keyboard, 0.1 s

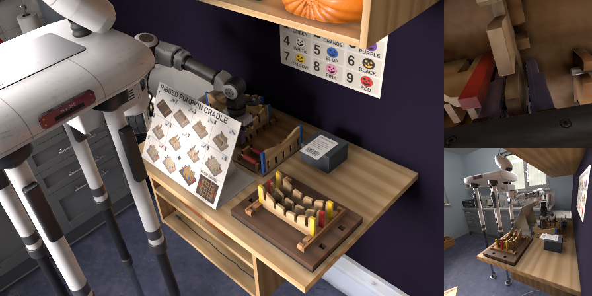R -43 1004 1320, 0 100 1, 69 0 -73, 20. Base. Camera 1034, -7 62 78, 99 11 0

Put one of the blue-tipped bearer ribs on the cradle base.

> x20
